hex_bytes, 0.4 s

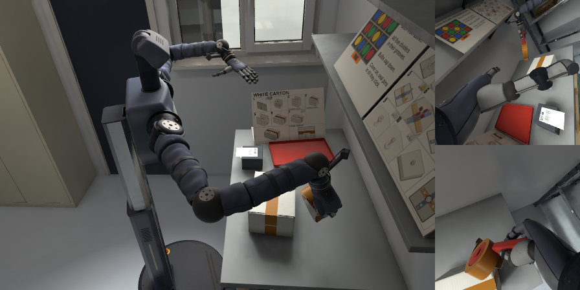R 287 773 744, -4 78 62, 51 55 -66, 15, tips 16 33 124, 18 63 125, 6 64 124, -12 46 112, -14 25 66. L 63 671 1454, 17 96 -22, -57 28 77, 96, tips 123 -4 33, 27 -144 97, 4 -154 102, -17 -144 98, -39 -123 85. Base. Camera 1095, -4 57 82, 100 8 0

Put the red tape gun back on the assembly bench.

B22794B316C48EB495FE5800800800800800800800800800800800800800800800800800800800800800000800800800800800800800800800800800800800800800800800800
